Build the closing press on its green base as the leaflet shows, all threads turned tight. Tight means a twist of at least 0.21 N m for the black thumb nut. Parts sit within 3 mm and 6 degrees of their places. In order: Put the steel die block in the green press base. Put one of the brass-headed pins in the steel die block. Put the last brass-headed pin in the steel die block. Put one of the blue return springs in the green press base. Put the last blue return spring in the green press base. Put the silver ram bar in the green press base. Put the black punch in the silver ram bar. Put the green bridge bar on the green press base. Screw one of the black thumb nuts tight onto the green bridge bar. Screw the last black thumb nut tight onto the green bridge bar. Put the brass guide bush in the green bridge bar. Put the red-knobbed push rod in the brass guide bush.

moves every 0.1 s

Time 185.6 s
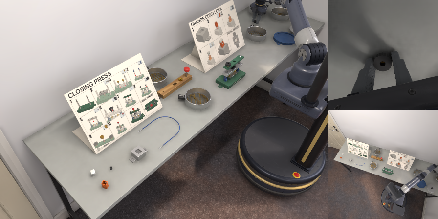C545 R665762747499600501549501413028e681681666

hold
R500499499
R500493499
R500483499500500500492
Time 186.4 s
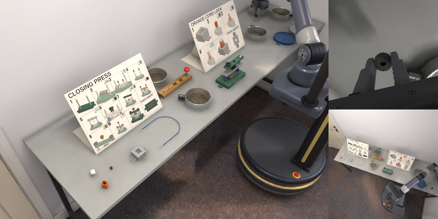C545 R662746739497600504558505419027e681668658

R484481457505483502500
R483487456505483503500
R484490456505483503500
R483491456506483502500
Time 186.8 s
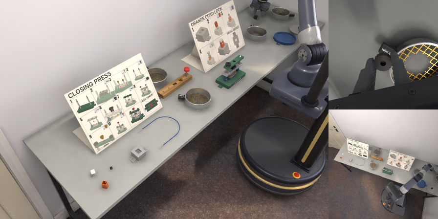C545 R654740720491599511577514438027e680650641

R483491456506483501500
R484491456506483501500
R484491456506483501500
R483490455506483501500
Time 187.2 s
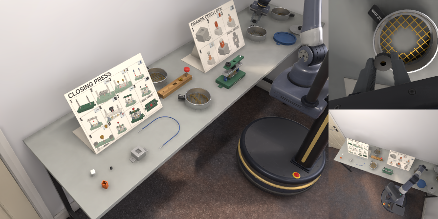C545 R646736701486597519590520461027e681639623

R483491456506483500500
R484491455506483499500
R483491454505482498500
R483491454505482497500
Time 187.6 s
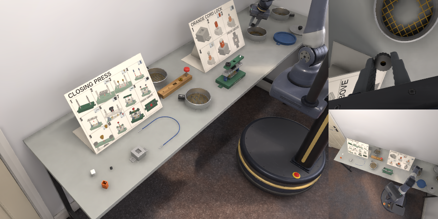C545 R638733681483596524597520488027e684632607

R484491454504483497500
R484491453503483497500
R483491453502482496500
R484491454501483495500
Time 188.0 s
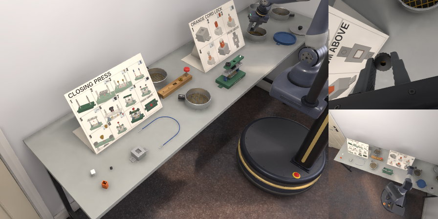C545 R630729661483596524598514515027e688629593

R484491453500483494500
R484492454499483494500
R484492455498483494500
R485492455497483494500
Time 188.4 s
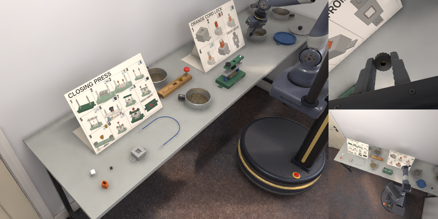C545 R623725640486597519592505540027e693629586

R485491455497483494500
R484491455496483494500
R484492455496483494500
R484492455496483494500
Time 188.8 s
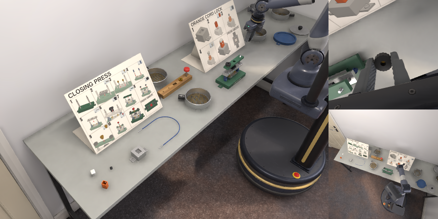C545 R616722620491599512578499562027e694629585

R484492455496483494500
R484492455495483495500
R485494456495483496500
R485498457495483496500
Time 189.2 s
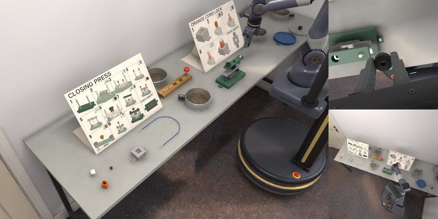C545 R609719600496600505559498581027e690629585

R488505465495487496500
R492511479497492498500
R496512490498496499500
R498508497
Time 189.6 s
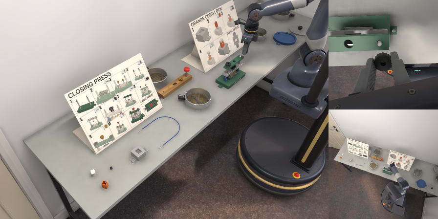C545 R606723592499600501550500587027e684629585

R500504500
hold
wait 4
R501500501
R501501502
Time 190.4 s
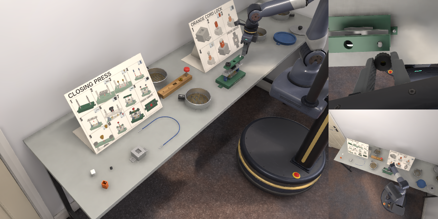C545 R606724592499600501550500587027e683629585

hold
hold
R500499500
R499500501
